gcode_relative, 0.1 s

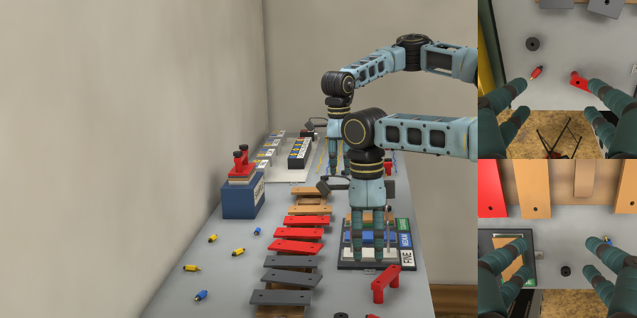R 462 -203 135, 0 1 -100, 2 -100 -1, 61, tips 19 -38 131, 19 38 131, -19 38 131, -19 -38 131. L 385 363 133, 0 0 -100, 1 -100 0, 65, tips 19 40 131, 19 -41 131, -19 -41 131, -19 40 131. Base. Camera 366 1543 596, 20 -95 -24, -98 -19 -6

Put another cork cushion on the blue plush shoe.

T1 G91 G1 X12.5 Y-18.0 Z-0.7 A0.0 B0.0 C0.0 S61.1
